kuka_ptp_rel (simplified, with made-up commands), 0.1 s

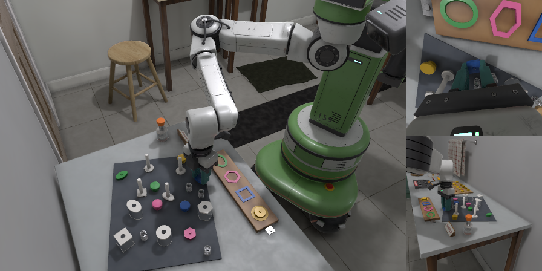R joints 72 89 -106 125 80 -77 58, 748 -137 27, 0 0 -100, 5 100 0, 27. Torso joints 284. Base. Camera 1213 256 802, -55 -46 -70, -64 77 1

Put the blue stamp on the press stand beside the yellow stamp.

PTP_REL {A1 -0.19, A2 0.79, A3 1.62, A4 1.32, A5 1.38, A6 -0.99, A7 2.87}
GRIP(21.3)
